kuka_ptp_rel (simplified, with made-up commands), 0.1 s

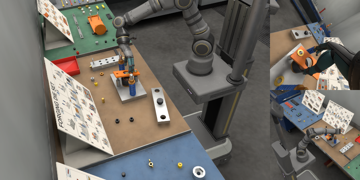R joints 39 21 21 95 41 77 -127, 468 -16 123, 19 17 -97, -2 99 17, 69, tips 13 -1 104, 20 80 105, 5 80 105. Torso joints 520. Base. Camera 707 864 825, -21 -70 -69, -94 34 -5

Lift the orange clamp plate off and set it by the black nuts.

PTP_REL {A1 -0.26, A2 0.68, A3 -0.02, A4 0.01, A5 -0.21, A6 -0.50, A7 0.01}
